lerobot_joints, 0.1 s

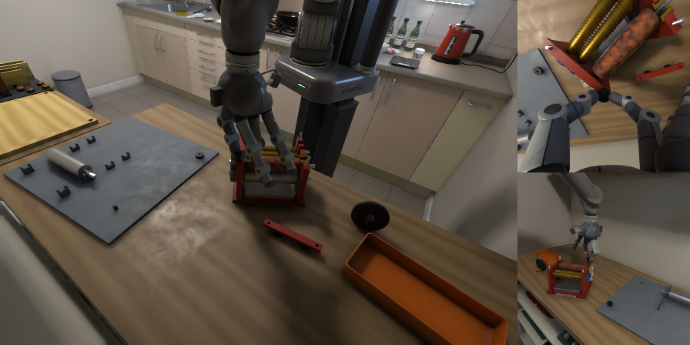R joints -48 28 -20 102 -5 61 -90, 517 293 163, 0 0 -100, -13 99 -1, 17, tips 0 -21 175, 30 127 154, 0 19 177, -30 126 156. Torso joints 791. Base. Camera 745 682 480, -45 -62 -65, -84 54 7
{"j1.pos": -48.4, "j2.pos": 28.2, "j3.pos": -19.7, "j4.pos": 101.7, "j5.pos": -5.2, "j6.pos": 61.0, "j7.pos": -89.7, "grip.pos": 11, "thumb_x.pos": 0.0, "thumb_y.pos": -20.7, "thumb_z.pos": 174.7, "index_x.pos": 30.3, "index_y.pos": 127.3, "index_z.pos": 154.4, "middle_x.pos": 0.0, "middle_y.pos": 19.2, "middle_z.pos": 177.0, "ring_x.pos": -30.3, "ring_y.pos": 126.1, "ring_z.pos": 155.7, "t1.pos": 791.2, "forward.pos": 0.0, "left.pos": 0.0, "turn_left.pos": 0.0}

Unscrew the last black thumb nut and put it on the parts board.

{"j1.pos": -44.1, "j2.pos": 27.6, "j3.pos": -14.7, "j4.pos": 101.5, "j5.pos": -7.4, "j6.pos": 61.0, "j7.pos": -109.5, "grip.pos": 1, "thumb_x.pos": 0.0, "thumb_y.pos": 5.6, "thumb_z.pos": 162.7, "index_x.pos": 30.3, "index_y.pos": 127.1, "index_z.pos": 154.9, "middle_x.pos": 0.0, "middle_y.pos": -19.9, "middle_z.pos": 155.2, "ring_x.pos": -30.3, "ring_y.pos": 125.7, "ring_z.pos": 155.6, "t1.pos": 790.7, "forward.pos": 0.0, "left.pos": 0.0, "turn_left.pos": 0.0}
